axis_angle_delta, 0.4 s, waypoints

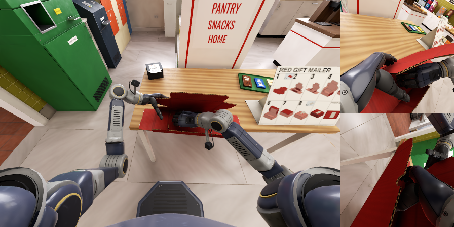R 450 -76 818, 54 -2 -84, 7 100 3, 80, tips 16 -1 124, 21 95 125, 4 94 125, -13 95 122, -27 95 107. L 474 14 903, -47 -71 -52, -87 48 13, 96, tips 15 12 123, 21 -105 124, 4 -105 125, -12 -108 122, -28 -104 102. Base. Head 0 52. Camera 106 0 1344, 61 0 -79, 0 -100 0

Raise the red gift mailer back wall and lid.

right position: -0.1 0.0 -1.1; rotation: -0.76 0.53 0.38 1.9; gripper: 8.2; thumb: 0.1 -0.1 0.0; index: 0.9 0.2 0.1; middle: 0.0 0.0 0.0; ring: 0.0 -0.1 0.0; little: 0.0 0.1 -0.1
left position: -3.0 -0.3 -2.0; rotation: 0.69 -0.71 0.09 9.8; thumb: 0.0 0.0 0.0; index: 0.0 0.0 0.0; middle: 0.1 0.2 0.1; ring: 0.0 0.3 0.1; little: 0.0 0.0 0.1
base: 0.0 0.0 0.0
head: -0.1 -0.1
